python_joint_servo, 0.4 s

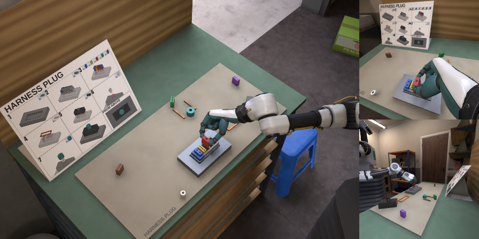R joints -8 42 115 20 -53 81, 482 -372 104, 45 44 -78, 70 -71 0, 13, tips 15 26 124, 15 64 125, 6 45 62, -10 43 56, -22 42 51. Torso joints 398. Base. Camera 589 401 1247, -1 -60 -80, -100 1 1
arm.servo_j([-0.139, 0.729, 2.014, 0.349, -0.923, 1.416])
arm.gripper.move(0.013)
arm.move_thumb(0.015, 0.026, 0.124)
arm.move_index(0.015, 0.064, 0.125)
arm.move_middle(0.006, 0.045, 0.062)
arm.move_ring(-0.010, 0.043, 0.056)
arm.move_little(-0.022, 0.042, 0.051)
torso.move(0.398)
base.move(0.000, 0.000, 0.000)

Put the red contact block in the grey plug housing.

arm.servo_j([-0.156, 0.697, 2.008, 0.282, -0.886, 1.430])
arm.gripper.move(0.000)
arm.move_thumb(0.016, 0.046, 0.118)
arm.move_index(0.018, 0.044, 0.118)
arm.move_ring(-0.010, 0.043, 0.055)
arm.move_little(-0.021, 0.041, 0.051)
